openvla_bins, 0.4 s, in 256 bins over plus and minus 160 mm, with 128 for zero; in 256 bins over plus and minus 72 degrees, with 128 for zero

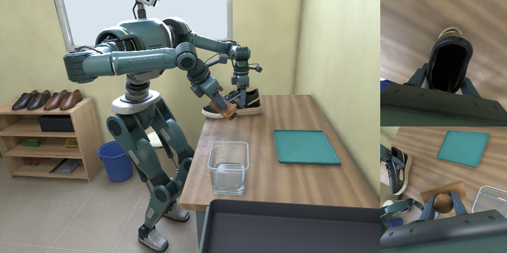R 97 -79 917, 52 57 64, 42 48 -77, 37. L 237 -126 1298, 7 90 43, 4 43 -90, 70. Base. Camera 517, -7 -91 -42

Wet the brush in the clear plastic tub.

126 111 179 134 108 106 0 128 128 128 128 128 128 141 128 128 128
